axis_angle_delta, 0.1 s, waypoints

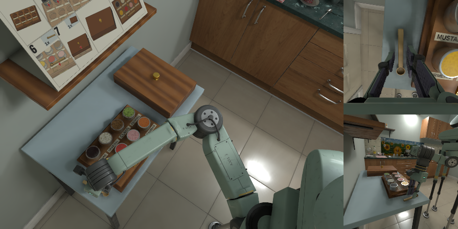R 753 13 793, 21 -3 -98, -11 -99 1, 26. Base. Camera 535 190 1775, 5 -50 -86, -94 -32 13

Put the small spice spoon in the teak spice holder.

position: 0.0 0.0 -0.9; rotation: 0.20 -0.95 -0.25 0.4; gripper: 0.7
base: 0.0 0.0 0.0
